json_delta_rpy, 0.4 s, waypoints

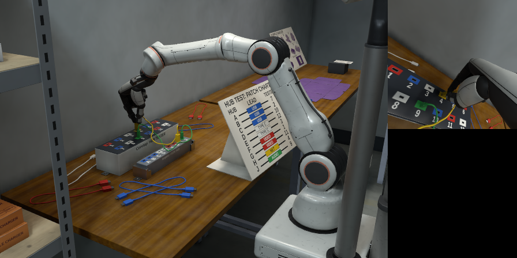R 794 -40 1012, -2 -14 -99, 100 -10 0, 0, tips 21 55 176, 23 75 178, 9 64 89, -14 60 80, -31 60 72. Base. Camera -219 1150 1560, 50 -79 -36, -84 -54 1

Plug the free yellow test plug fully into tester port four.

{"arm": {"position": {"x": -0.4, "y": -0.2, "z": -10.5}, "rotation": {"roll": -0.1, "pitch": 0.4, "yaw": -0.2}, "thumb": {"thumb_x": 4.0, "thumb_y": 29.1, "thumb_z": -12.0}, "index": {"index_x": 5.9, "index_y": -28.5, "index_z": -13.1}, "middle": {"middle_x": 0.0, "middle_y": 0.3, "middle_z": -0.1}, "ring": {"ring_x": -0.8, "ring_y": 1.0, "ring_z": -0.5}, "little": {"little_x": 0.5, "little_y": 0.1, "little_z": -0.2}}, "base": {"forward": 0.0, "left": -0.1, "turn_left": 0.0}}
